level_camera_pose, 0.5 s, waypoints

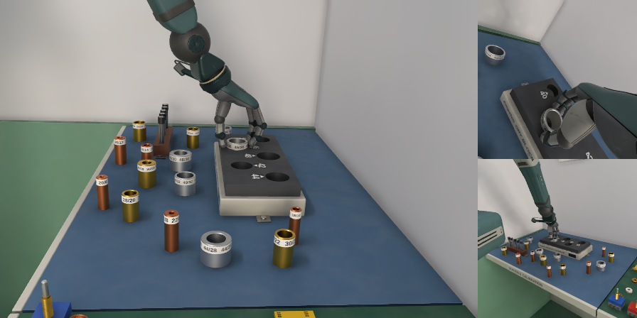R 10 285 901, 0 100 0, 90 0 43, 49, tips 16 14 124, 24 78 125, 7 78 125. Camera 356, 2 34 94, 100 -5 0
R502571475500600500590500543049t500500500i500500500m500500500

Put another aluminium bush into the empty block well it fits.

R495564476500600500590500544056t500497500i500504500m500505500
